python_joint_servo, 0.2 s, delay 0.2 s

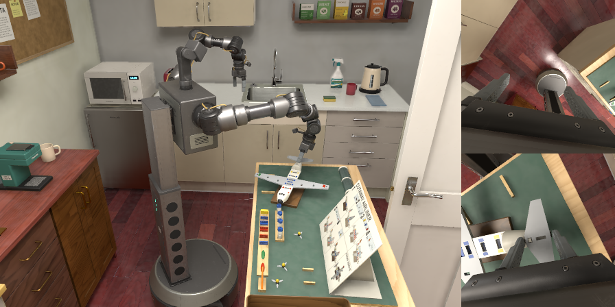R joints 101 21 -133 72 -50 37 -165, 596 -230 127, -17 22 -96, 76 65 1, 57. L joints 138 36 -133 96 -75 36 141, 524 355 384, 0 0 -100, 0 -100 0, 110. Torso joints 816. Base. Camera -507 -1651 1080, 38 80 -46, 90 -44 -2
right.servo_j([1.766, 0.363, -2.318, 1.253, -0.875, 0.643, -2.873])
right.gripper.move(0.057)
left.servo_j([2.410, 0.620, -2.327, 1.682, -1.308, 0.626, 2.458])
left.gripper.move(0.110)
torso.move(0.816)
base.move(0.000, 0.000, 0.000)

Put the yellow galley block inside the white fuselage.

right.servo_j([1.815, 0.371, -2.312, 1.281, -0.900, 0.663, -2.865])
